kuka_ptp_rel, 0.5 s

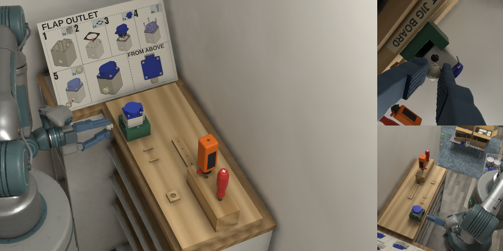R joints -63 72 127 -105 93 -100, 419 232 91, 98 -20 -3, 12 46 88, 17. Torso joints 331. Base. Camera -154 -936 1503, 41 54 -74, 82 -57 4

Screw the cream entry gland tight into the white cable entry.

PTP_REL {A1 3.93, A2 0.97, A3 -1.14, A4 -5.13, A5 2.22, A6 -2.09}
GRIP(14.4)
